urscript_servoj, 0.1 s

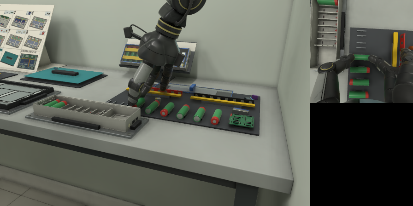R joints 0 44 5 94 16 59 -53, 696 123 45, -29 28 -92, 69 72 0, 39, tips 0 -32 176, 30 113 166, 0 31 178, -30 113 166. Torso joints 449. Base. Camera 467 -522 269, 37 86 -34, 92 -39 2
servoj([-0.0017, 0.7757, 0.0890, 1.6442, 0.2831, 1.0250, -0.9202])
rq_move(189)
set_thumb([0.000, -0.032, 0.176])
set_index([0.030, 0.113, 0.166])
set_middle([0.000, 0.031, 0.178])
set_ring([-0.030, 0.113, 0.166])
set_torso([0.449])
set_base([0.000, 0.000, 0.0000])

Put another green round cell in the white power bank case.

servoj([-0.0067, 0.7294, 0.0764, 1.6937, 0.3170, 0.9897, -0.8529])
rq_move(214)
set_thumb([0.000, -0.030, 0.176])
set_index([0.030, 0.114, 0.166])
set_middle([0.000, 0.025, 0.177])
set_base([0.000, 0.000, 0.0003])
